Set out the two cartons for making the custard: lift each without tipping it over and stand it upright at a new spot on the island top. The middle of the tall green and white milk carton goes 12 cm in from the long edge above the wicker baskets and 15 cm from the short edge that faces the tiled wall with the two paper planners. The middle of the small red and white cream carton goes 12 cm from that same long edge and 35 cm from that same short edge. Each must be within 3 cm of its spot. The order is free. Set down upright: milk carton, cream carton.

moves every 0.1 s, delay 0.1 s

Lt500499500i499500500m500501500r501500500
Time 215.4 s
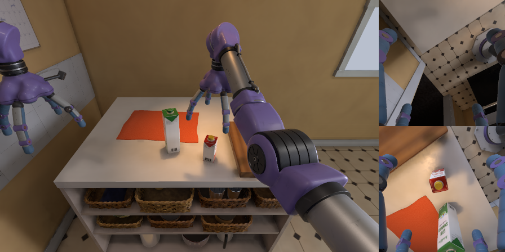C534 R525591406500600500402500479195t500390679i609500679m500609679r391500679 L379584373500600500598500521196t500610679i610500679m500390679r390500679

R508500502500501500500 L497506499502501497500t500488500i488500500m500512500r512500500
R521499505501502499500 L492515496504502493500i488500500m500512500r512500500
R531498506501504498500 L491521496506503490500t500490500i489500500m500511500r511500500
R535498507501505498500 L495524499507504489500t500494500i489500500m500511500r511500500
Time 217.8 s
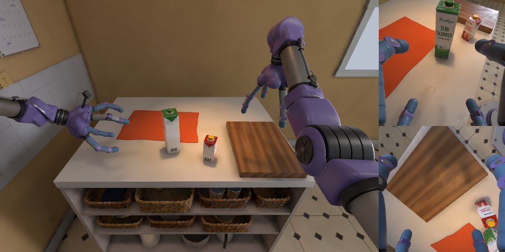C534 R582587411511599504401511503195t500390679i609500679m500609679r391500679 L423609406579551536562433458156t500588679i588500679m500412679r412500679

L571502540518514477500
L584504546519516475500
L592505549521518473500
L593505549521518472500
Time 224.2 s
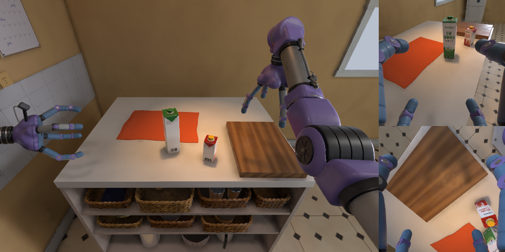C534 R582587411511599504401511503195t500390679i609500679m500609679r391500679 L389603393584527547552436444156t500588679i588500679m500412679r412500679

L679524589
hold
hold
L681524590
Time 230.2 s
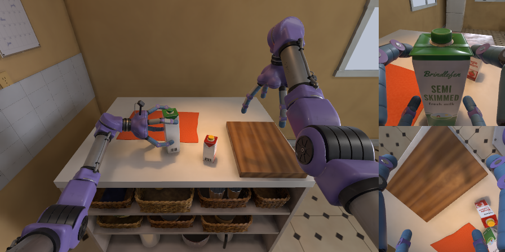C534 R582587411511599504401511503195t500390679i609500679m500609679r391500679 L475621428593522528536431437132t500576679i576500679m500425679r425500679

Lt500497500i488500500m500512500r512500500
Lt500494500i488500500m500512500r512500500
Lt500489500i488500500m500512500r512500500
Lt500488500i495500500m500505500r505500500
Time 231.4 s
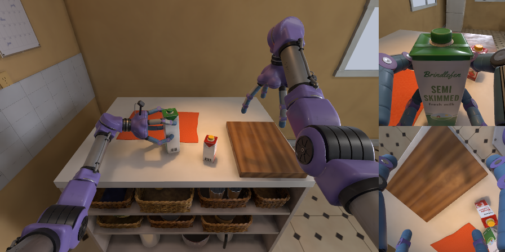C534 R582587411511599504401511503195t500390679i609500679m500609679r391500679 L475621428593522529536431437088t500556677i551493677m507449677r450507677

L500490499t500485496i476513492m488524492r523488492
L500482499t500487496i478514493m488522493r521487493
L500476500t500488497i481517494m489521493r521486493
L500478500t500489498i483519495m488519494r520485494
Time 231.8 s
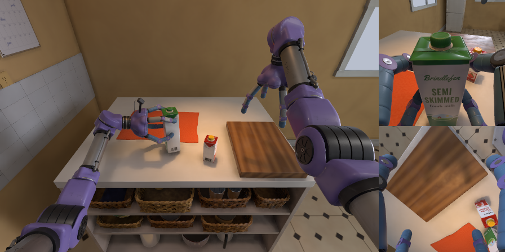C534 R582587411511599504401511503195t500390679i609500679m500609679r391500679 L475617428593523529536431437088t500556677i550491677m505448677r448507677

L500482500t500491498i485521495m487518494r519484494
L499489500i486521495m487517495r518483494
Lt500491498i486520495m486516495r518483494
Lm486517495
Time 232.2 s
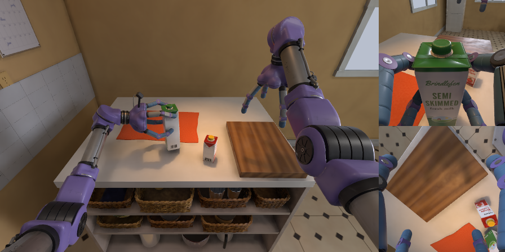C534 R582587411511599504401511503195t500390679i609500679m500609679r391500679 L475611428593523529536431437090t500557678i551493677m505447678r447505678

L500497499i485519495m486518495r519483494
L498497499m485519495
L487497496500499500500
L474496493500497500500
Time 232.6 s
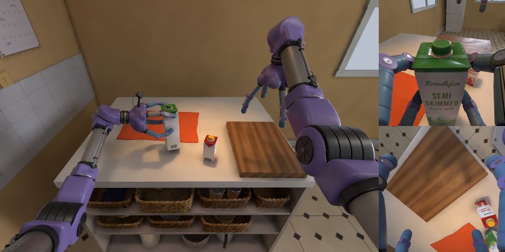C534 R582587411511599504401511503195t500390679i609500679m500609679r391500679 L474611427593523529536431437090t500557678i551493677m505447678r447504678

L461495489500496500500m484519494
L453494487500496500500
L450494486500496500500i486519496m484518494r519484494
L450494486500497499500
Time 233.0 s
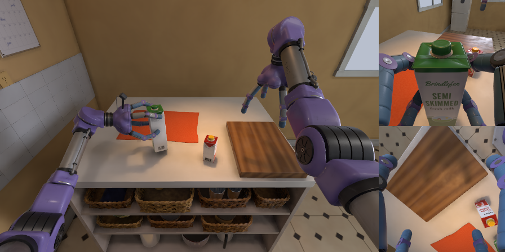C534 R582587411511599504401511503195t500390679i609500679m500609679r391500679 L457610423591523534540431440090t500557678i551493677m504447678r447504678

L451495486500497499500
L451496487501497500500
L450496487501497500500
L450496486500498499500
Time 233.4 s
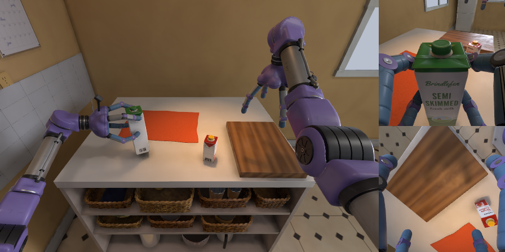C534 R582587411511599504401511503195t500390679i609500679m500609679r391500679 L435609418589523539543432441090t500556678i550493677m504447678r447504678

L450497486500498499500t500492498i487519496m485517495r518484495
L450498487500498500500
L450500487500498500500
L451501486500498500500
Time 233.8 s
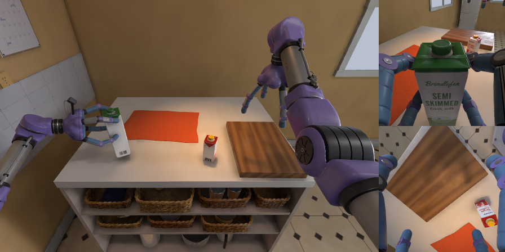C534 R582587411511599504401511503195t500390679i609500679m500609679r391500679 L413608412588523542545431443090t500557678i550493677m504447678r446504678

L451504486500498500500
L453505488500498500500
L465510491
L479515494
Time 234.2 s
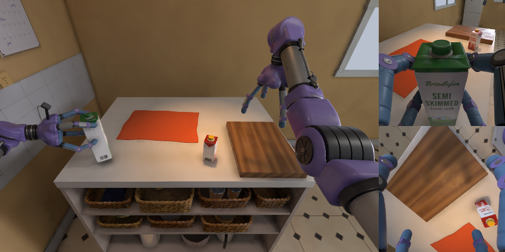C534 R582587411511599504401511503195t500390679i609500679m500609679r391500679 L393611407587523545547432444090t500557678i550493677m504447678r446504678

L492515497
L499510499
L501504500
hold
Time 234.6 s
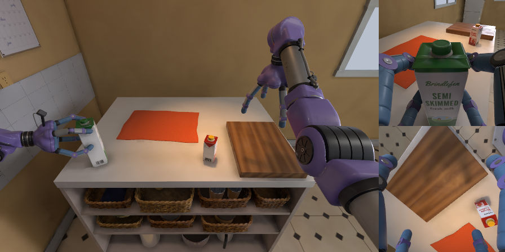C534 R582587411511599504401511503195t500390679i609500679m500609679r391500679 L389617406587523544547431444090t500557678i550493678m504447678r446504678

hold
L499501500t500494498i490509497m494513496r514493496
L499501499t500498499i497504499m496504499r505496499
Lt500501500i501500500m500499500r499500500
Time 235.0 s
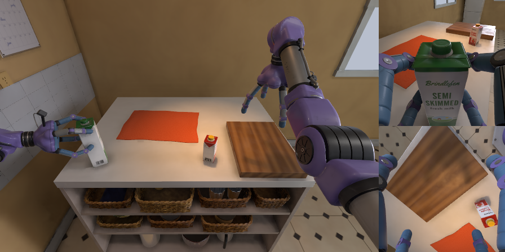C534 R582587411511599504401511503195t500390679i609500679m500609679r391500679 L389617406587523544547431444091t500557678i551493677m505447678r447505678

Lt500503500i503500500m499496500r496499500
Lt500505500i505501500m499495500r494499500
L498499499t500517500i522505500m496480500r480496500
L491490496t500531500i532506501m496470500r469495500
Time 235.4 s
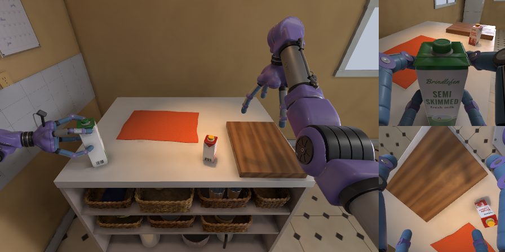C534 R582587411511599504401511503195t500390679i609500679m500609679r391500679 L389617406587523544547431444101t500562678i555493678m504442678r441505678

L484479492t500525501i529505501m497473500r473496500
L480465489t500511500i517503500r485498500
L481455490m499494500
L490450495t500499500i502501500
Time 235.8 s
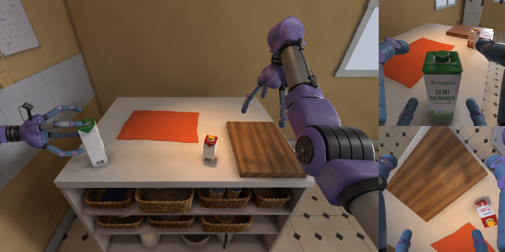C534 R582587411511599504401511503195t500390679i609500679m500609679r391500679 L382605402587523544547431444156t500589679i587499679m501413678r413500679

L503451502
L520457510
L533464517500501499500
L539468521
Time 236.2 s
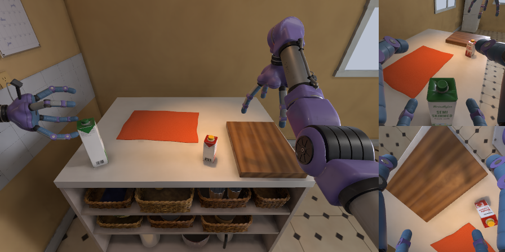C534 R582587411511599504401511503195t500390679i609500679m500609679r391500679 L386586404587523544547431444157t500588679i588500679m500412679r412500679

L540468521501502499500
L543472517501503499500
L547478514501503500500
L550486511500504500500
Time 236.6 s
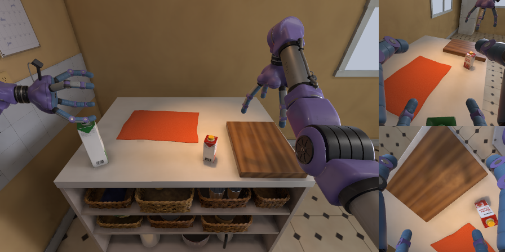C534 R582587411511599504401511503195t500390679i609500679m500609679r391500679 L404573412589522541544431442157t500588679i588500679m500412679r412500679

L552492507500505499500
L554497504501505499500
L554500502501504499500
L553502501500505499500
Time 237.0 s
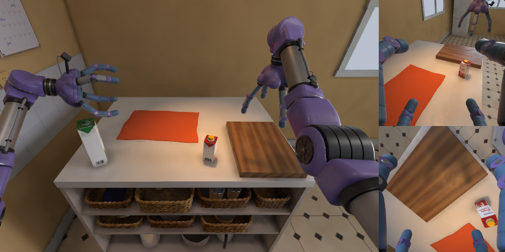C534 R582587411511599504401511503195t500390679i609500679m500609679r391500679 L428570414591522535539431439157t500588679i588500679m500412679r412500679

L553504500500505499500
L554505499500505499500
L554506498500505500500
L553508498500506500500
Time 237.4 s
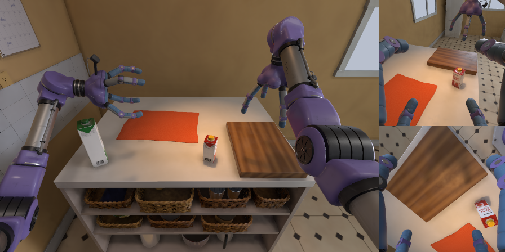C534 R582587411511599504401511503195t500390679i609500679m500609679r391500679 L451572414594520528534431437157t500588679i588500679m500412679r412500679

L553511498500506499500
L551516498500506499500
L549521498500506500500
L546527498500507500500
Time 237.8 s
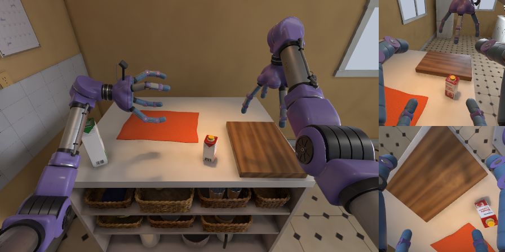C534 R582587411511599504401511503195t500390679i609500679m500609679r391500679 L474577413596520519527430434157t500588679i588500679m500412679r412500679

L542533498500507499500
L534541499500507499500
L526546500500507499500
L518550501500507500500
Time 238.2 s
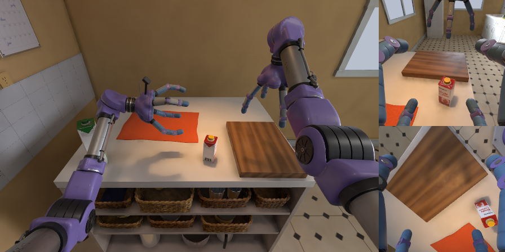C534 R582587411511599504401511503195t500390679i609500679m500609679r391500679 L491593412598518509519430431157t500588679i588500679m500412679r412500679

L511552501500507500500
L504554501500507500500
L499552501500506500500
L496544501500504500500
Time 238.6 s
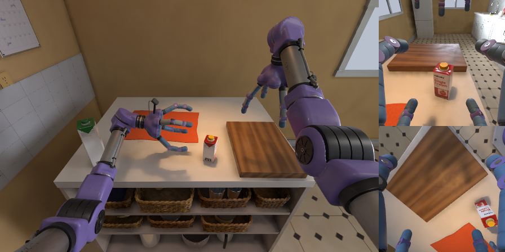C534 R582587411511599504401511503195t500390679i609500679m500609679r391500679 L495616412599517499511430429157t500588679i588500679m500412679r412500679

L495534501500503500500
L496518500
L499505500
L500500500
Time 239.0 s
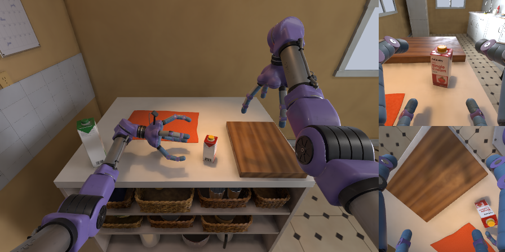C534 R582587411511599504401511503195t500390679i609500679m500609679r391500679 L493628412599516495507430429157t500588679i588500679m500412679r412500679

hold
L501501500499500501500t500494500i494500500m500506500r506500500
L510504499500501502500i489500500r510500500
L521509499500501502500i495500500m500506500r505500500
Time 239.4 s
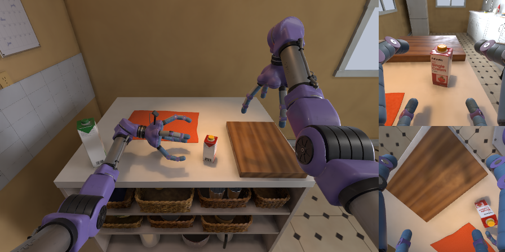C534 R582587411511599504401511503195t500390679i609500679m500609679r391500679 L493628412598517495508430429154t500587679i587500679m500413679r413500679

L533514498500501502500i495500500m500506500r505500500
L540517497t500499500
L544515497t500498500
L541513497t500496500
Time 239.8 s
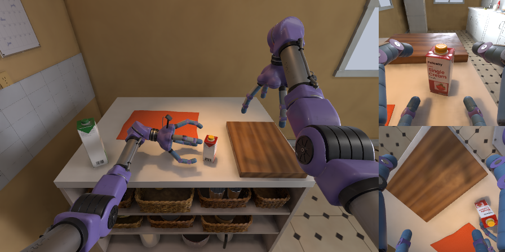C534 R582587411511599504401511503195t500390679i609500679m500609679r391500679 L506633411598519493509430429142t500582679i579500679m500421679r421500679

L531509498t500498500i497500500m500504500r503500500
L520506499t500494500i489500500m500511500r511500500
L510503500t500498500i496500500m500504500r504500500
Li503500500m500497500r497500500
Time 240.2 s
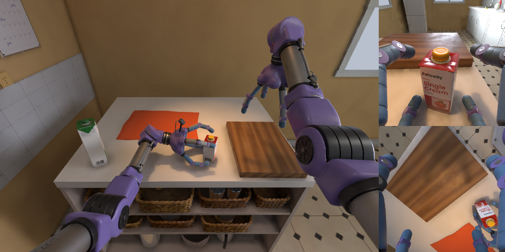C534 R582587411511599504401511503195t500390679i609500679m500609679r391500679 L521638410598519493509430429130t500577679i572500679m500428679r428500679

hold
hold
L499502499t500493500i493500500m500507500r507500500
L499503499t500488500i488500500m500512500r512500500
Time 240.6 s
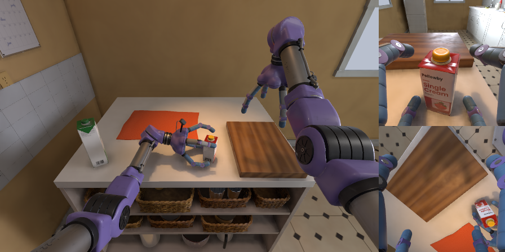C534 R582587411511599504401511503195t500390679i609500679m500609679r391500679 L521638410598520493509430429134t500577679i577500679m500423679r423500679

L500503499t500488500i488500500m500512500r512500500
L500501500t500488500i488500500m500512500r512500500
Lt500489500i488500500m500512500r512500500
Lt500489500i488500500m500512500r512500500
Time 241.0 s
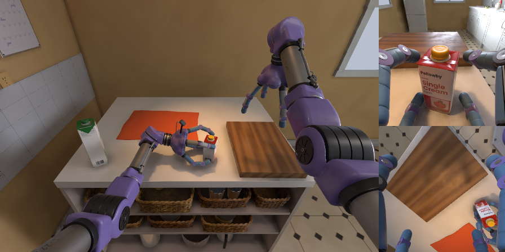C534 R582587411511599504401511503195t500390679i609500679m500609679r391500679 L521639410598519493509430429104t500561679i562500679m500438679r438500679

Lt500488500i488500500m500502500r512500500
Lt500489500i488500500m500497500r512500500
Lt500493497i488500496m499515496r512500496
Lt500484493i474501489m500531490r523500490
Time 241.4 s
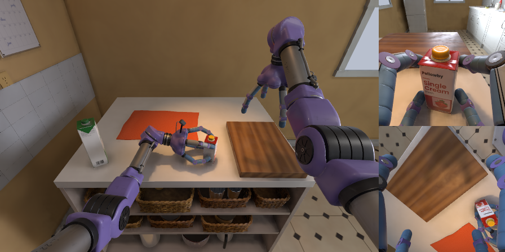C534 R582587411511599504401511503195t500390679i609500679m500609679r391500679 L521639410598519493509431429089t500550679i551498680m500442679r452500679

Lt500476489i463502482m499540484r532499484
L500499500i468504485m497534487r529496487
L500496500t500477491i473509489m492526491r526493489
L500491500i475512490m490523492r525491489
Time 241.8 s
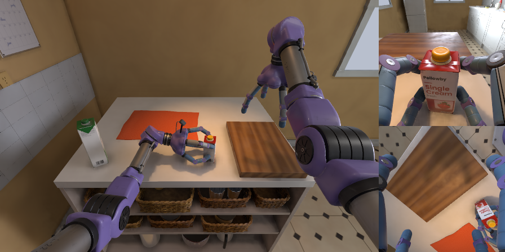C534 R582587411511599504401511503195t500390679i609500679m500609679r391500679 L521639410598520493509431429073t500548677i543493675m506455675r458506675

L500484500i475515490r526490489
L500479500i475517490m490524491
L500480500i475518490r526489489
L500484499i475520489m489524490
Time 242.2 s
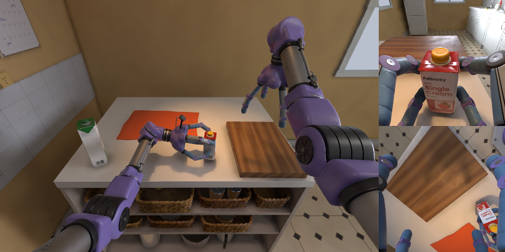C534 R582587411511599504401511503195t500390679i609500679m500609679r391500679 L521632410598520494509430429073t500547677i542493675m505455676r457506676

L500491499i475521489m488524490r527488488
L500497500
Lt500478491i475523489m487524491r527486488
Li475524489
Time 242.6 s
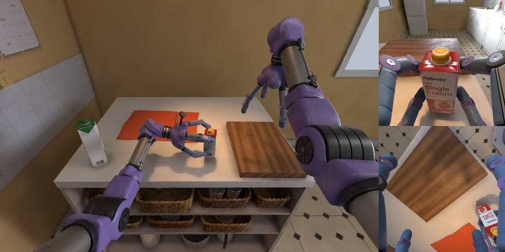C534 R582587411511599504401511503195t500390679i609500679m500609679r391500679 L521629409598520494509430429073t500547677i542493675m505455676r457506676

L498499500i475526489m486524491r527485488
L490496499500496500500
L480493497500492500500i475526488m485523491r527484488
L469490495500487500500
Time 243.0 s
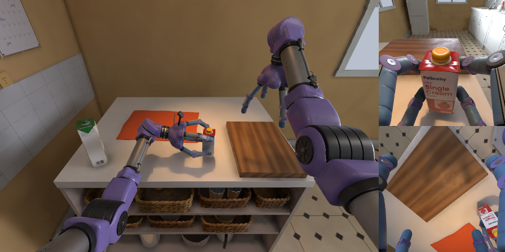C534 R582587411511599504401511503195t500390679i609500679m500609679r391500679 L518628409598520497512430429073t500548677i543494676m505455676r457506676

L461488494500484500500m483523490r527483487
L458487493500483499500
L457487493500482499500m482524490r527482487
L457488493500481499500
